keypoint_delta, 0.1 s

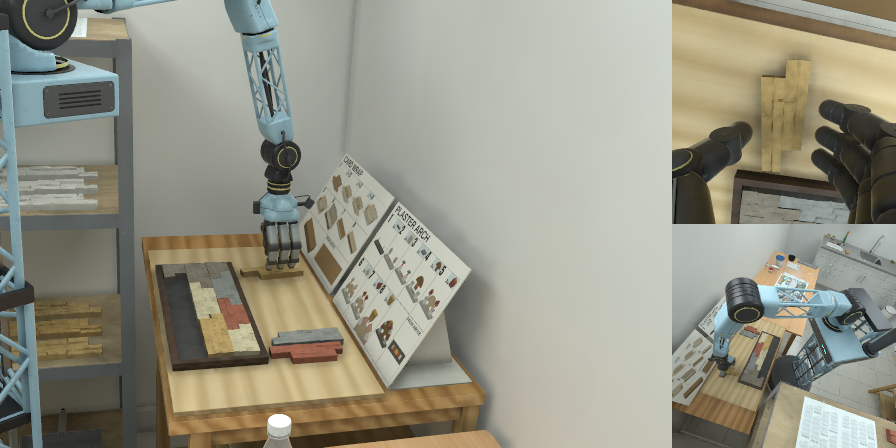R -101 801 1932, 0 100 -1, 40 0 -92, 66, tips 0 -45 176, 30 44 178, 0 44 178, -30 43 178. Camera 870, 3 34 94, 100 -8 0

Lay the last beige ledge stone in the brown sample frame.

R499523500502499496498499504t500504500i500497500m500497500r500497500
